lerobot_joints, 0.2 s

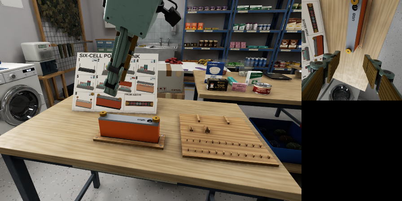R joints 37 35 114 32 1 108, 723 -514 243, 41 -29 -87, 1 95 -31, 60. Torso joints 223. Base. Camera 552 -119 363, 17 -90 -40, -98 -19 1
{"j1.pos": 36.8, "j2.pos": 35.3, "j3.pos": 113.6, "j4.pos": 31.8, "j5.pos": 1.2, "j6.pos": 108.2, "grip.pos": 34, "t1.pos": 223.1, "forward.pos": 0.0, "left.pos": 0.0, "turn_left.pos": 0.0}

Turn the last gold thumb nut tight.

{"done": true}
